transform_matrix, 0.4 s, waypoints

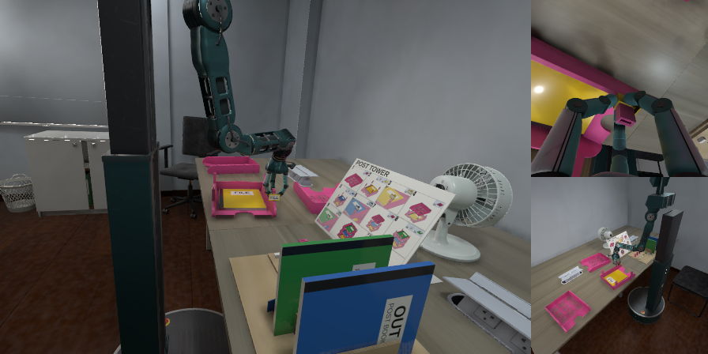R 369 186 834, -8 -8 -99, -10 -99 9, 14, tips 0 -13 151, 14 8 152, -15 9 153. Base. Camera 29 -840 1211, 27 92 -27, 96 -26 7
matrix: 0.992 -0.103 -0.079 0.369 -0.110 -0.991 -0.082 0.186 -0.069 0.090 -0.993 0.834; gripper: 0.014; thumb: 0.000 -0.013 0.151; index: 0.014 0.008 0.152; middle: -0.015 0.009 0.153
base: 0.000 0.000 0.000

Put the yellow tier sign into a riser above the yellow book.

matrix: 0.992 -0.104 -0.078 0.369 -0.110 -0.991 -0.082 0.186 -0.069 0.090 -0.994 0.829; gripper: 0.000; thumb: 0.000 -0.009 0.150; index: 0.001 0.001 0.145; middle: -0.001 0.001 0.146
